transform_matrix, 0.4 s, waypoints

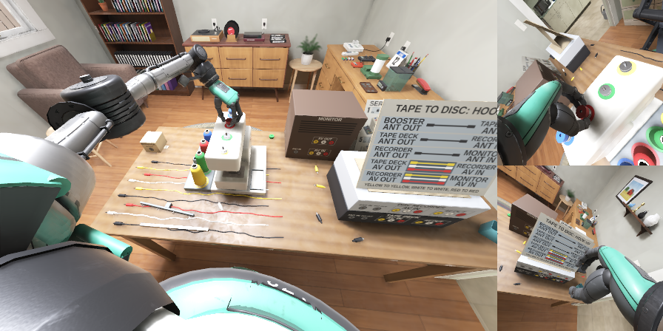R 314 -398 544, 14 0 -99, 99 0 14, 44, tips 16 17 125, 24 76 125, 6 76 125, -10 40 66, -21 39 59. L 579 292 263, 0 1 -100, 4 100 1, 27, tips 16 -24 124, 25 -65 125, 6 -68 125, -10 -43 56, -22 -42 51. Base. Head 20 48. Camera 93 27 645, 59 23 -77, 34 -94 -2
right matrix: -0.004 0.990 0.140 0.314 1.000 0.004 -0.005 -0.398 -0.005 0.140 -0.990 0.544; gripper: 0.044; thumb: 0.016 0.017 0.125; index: 0.024 0.076 0.125; middle: 0.006 0.076 0.125; ring: -0.010 0.040 0.066; little: -0.021 0.039 0.059
left matrix: -0.999 0.041 0.002 0.579 0.041 0.999 0.005 0.292 -0.002 0.006 -1.000 0.263; gripper: 0.027; thumb: 0.016 -0.024 0.124; index: 0.025 -0.065 0.125; middle: 0.006 -0.068 0.125; ring: -0.010 -0.043 0.056; little: -0.022 -0.042 0.051
base: 0.000 0.000 0.000
head: 0.349 0.838

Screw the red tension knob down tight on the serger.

right ring: -0.010 0.041 0.065
left matrix: -0.944 -0.331 -0.002 0.580 -0.331 0.943 0.015 0.291 -0.003 0.015 -1.000 0.263; gripper: 0.028; thumb: 0.015 -0.025 0.124; index: 0.025 -0.069 0.125; ring: -0.010 -0.043 0.059; little: -0.021 -0.040 0.053
